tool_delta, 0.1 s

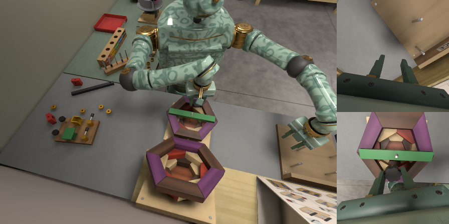R 123 606 399, 0 100 0, -100 0 -4, 39. L 505 645 230, 0 100 0, 41 0 -91, 41. Base. Camera 790, -1 87 50, 100 1 0

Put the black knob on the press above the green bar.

R504517501500500480461 L500500500 B500500500
